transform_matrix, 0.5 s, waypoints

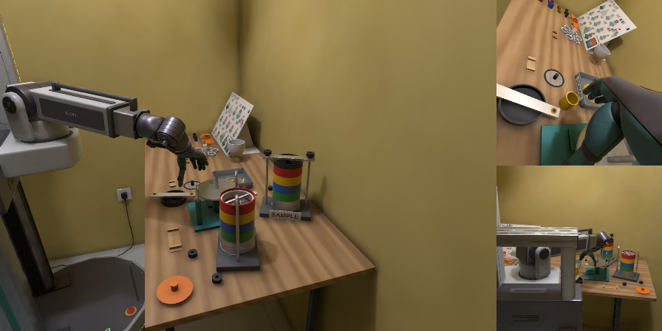R 470 -306 916, 1 0 -100, 69 72 0, 93, tips 15 -19 117, 21 112 113, 4 114 118, -13 114 114, -28 109 93. Base. Camera 204 -1240 1376, 43 80 -40, 88 -48 0
matrix: -0.722 0.692 0.008 0.470 0.692 0.722 -0.002 -0.306 -0.007 0.004 -1.000 0.916; gripper: 0.093; thumb: 0.015 -0.019 0.117; index: 0.021 0.112 0.113; middle: 0.004 0.114 0.118; ring: -0.013 0.114 0.114; little: -0.028 0.109 0.093
base: 0.000 0.000 0.000

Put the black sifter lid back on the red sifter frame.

matrix: -0.988 0.152 0.004 0.421 0.152 0.988 -0.008 -0.222 -0.005 -0.007 -1.000 0.831; thumb: 0.015 -0.020 0.116; index: 0.021 0.112 0.114; ring: -0.012 0.114 0.114; little: -0.028 0.110 0.093
